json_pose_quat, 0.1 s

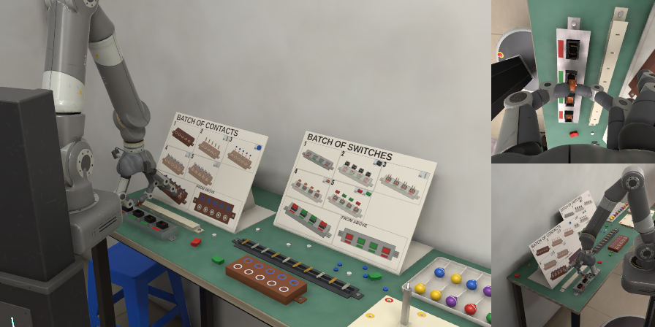R 381 15 65, 4 3 -100, 93 -35 3, 6, tips 0 -17 158, 30 115 164, 0 13 160, -30 115 164. Base. Camera -922 -872 760, 87 36 -35, 38 -93 -1
{"arm": {"position": [0.381, 0.015, 0.065], "rotation": [0.002, -0.823, -0.568, -0.027], "gripper": 0.006, "thumb": [0.000, -0.017, 0.158], "index": [0.030, 0.115, 0.164], "middle": [0.000, 0.013, 0.160], "ring": [-0.030, 0.115, 0.164]}, "base": [0.000, 0.000, 0.000]}

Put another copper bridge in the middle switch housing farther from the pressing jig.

{"arm": {"position": [0.380, 0.016, 0.054], "rotation": [0.004, -0.827, -0.561, -0.029], "gripper": 0.004, "thumb": [0.000, -0.016, 0.157], "middle": [0.000, 0.012, 0.160], "ring": [-0.030, 0.115, 0.165]}}
